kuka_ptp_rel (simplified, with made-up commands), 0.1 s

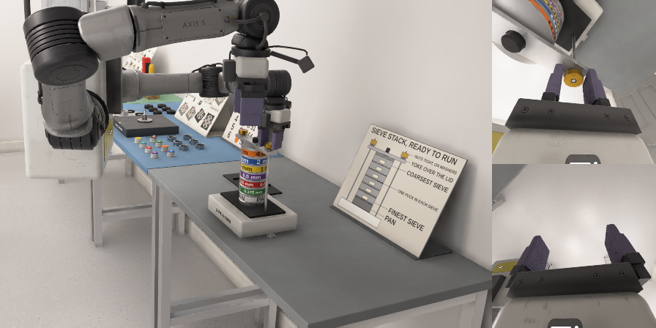R joints -1 122 17 101 125 -97 18, 386 -470 483, 0 0 -100, 0 -100 0, 94. L joints 89 28 -80 97 90 -100 114, 530 94 269, 0 0 -100, 71 -71 0, 35. Torso joints 352. Base. Camera 245 -1536 721, 13 95 -30, 99 -12 5

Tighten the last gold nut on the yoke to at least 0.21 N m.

R: PTP_REL {A1 -0.03, A2 0.02, A3 0.02, A4 -0.05, A5 0.00, A6 0.00, A7 -0.03}
L: PTP_REL {A1 -0.01, A2 -0.06, A3 0.04, A4 -0.06, A5 -0.04, A6 -0.02, A7 1.24}
L: GRIP(15.0)
